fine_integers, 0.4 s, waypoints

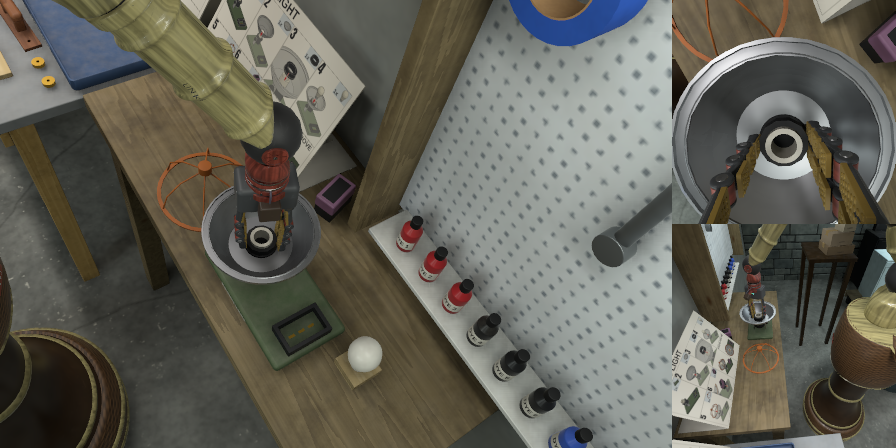R 632 -13 1029, 0 0 -100, 100 -3 0, 51. Base. Camera 514 -492 1896, 25 47 -85, 96 -22 15
63206,-1292,102859,-22524,-21882,-80,5118,0,0,0

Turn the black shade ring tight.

63178,-1236,102795,-28348,-13589,81,4153,31,-7,1
